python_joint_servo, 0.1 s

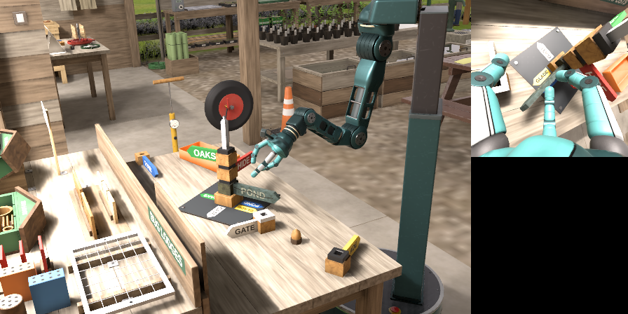R joints -52 9 116 7 -69 116, 427 354 200, 70 13 -71, 18 -98 0, 64, tips 0 -79 152, 18 10 153, -18 11 153. Torso joints 636. Base. Camera -121 1880 892, 36 -86 -38, -93 -37 -5
arm.servo_j([-0.907, 0.162, 2.029, 0.128, -1.196, 2.019])
arm.gripper.move(0.064)
arm.move_thumb(0.000, -0.079, 0.152)
arm.move_index(0.018, 0.010, 0.153)
arm.move_middle(-0.018, 0.011, 0.153)
torso.move(0.636)
base.move(0.000, 0.000, 0.000)

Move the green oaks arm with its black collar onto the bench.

arm.servo_j([-0.847, 0.216, 2.030, -0.004, -1.229, 2.121])
arm.gripper.move(0.065)
arm.move_thumb(0.000, -0.080, 0.152)
arm.move_index(0.018, 0.011, 0.153)
arm.move_middle(-0.019, 0.010, 0.153)
